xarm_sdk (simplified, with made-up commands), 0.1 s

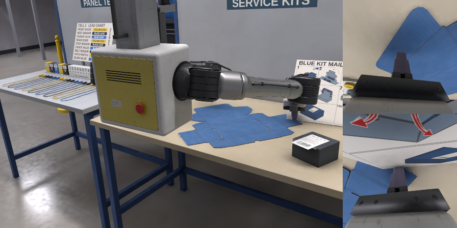R 677 -331 829, 27 3 -96, 13 -99 0, 0. L 700 121 851, 0 0 -100, -22 -98 0, 0. Base. Camera -867 -783 1416, 75 57 -33, 59 -81 -7
right.set_servo_cartesian([677.0, -331.4, 829.1, -180.0, -15.9, 7.2])
right.set_gripper_position(0)
left.set_servo_cartesian([699.6, 120.6, 851.0, -179.9, 0.1, -12.5])
left.set_gripper_position(0)
base.move(0.0, 0.0, 0.0)

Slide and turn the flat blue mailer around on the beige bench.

right.set_servo_cartesian([681.8, -316.9, 829.1, -180.0, -15.9, 8.7])
right.set_gripper_position(2)
left.set_servo_cartesian([699.6, 120.7, 850.9, -179.9, 0.1, -12.5])
left.set_gripper_position(3)
base.move(1.9, 0.0, -1.0)
